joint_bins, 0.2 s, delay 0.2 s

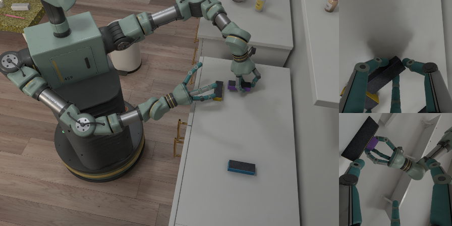R joints 68 -23 -83 65 63 13 -16, 407 459 107, 7 96 28, -23 -26 94, 142, tips 0 -82 147, 71 41 147, -71 41 147. L joints -16 106 19 89 -118 94 33, 439 633 38, 26 24 -94, 51 79 34, 37, tips 0 26 147, 23 -13 146, -23 -12 147. Torso joints 121. Camera 1008 -2 963, -51 25 -82, 43 90 1

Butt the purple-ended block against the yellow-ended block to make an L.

128 128 128 128 128 128 128 255 128 128 128 128 128 128 128 128 128 127 128 128 128 128 127 129 40 128 128 128 128 128 128 128 128 128 128
